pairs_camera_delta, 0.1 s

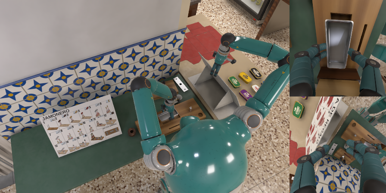R 428 -157 1312, 0 57 82, -50 71 -50, 44, tips 0 -31 146, 12 30 147, -12 30 147. L 151 119 1440, 1 56 83, 44 74 -51, 50, tips 0 33 145, 12 -34 146, -12 -34 147. Base. Camera 1336, -1 -57 -82

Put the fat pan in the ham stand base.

R: grip=+1 thumb thumb_x=+0 thumb_y=-1 thumb_z=+0 index index_x=+0 index_y=+0 index_z=+0 middle middle_x=+0 middle_y=+0 middle_z=+0 | L: position x=+10 y=-1 z=+6 rotation rx=-3.9 ry=+0.4 rz=+0.4 grip=-15 thumb thumb_x=+0 thumb_y=-22 thumb_z=-6 index index_x=+0 index_y=+18 index_z=-4 middle middle_x=+0 middle_y=+18 middle_z=-4
